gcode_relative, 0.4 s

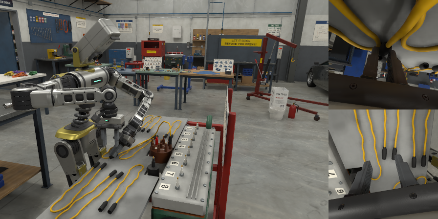R 379 -360 197, 0 0 -100, -99 -11 0, 41. L 269 -145 22, -33 -68 -65, 90 -44 0, 16. Base. Camera 830 -1159 610, -26 92 -28, 96 27 2

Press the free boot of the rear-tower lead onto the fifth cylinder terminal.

T2 G91 G1 X6.7 Y-3.6 Z10.9 A0.0 B0.0 C0.0 S0.0
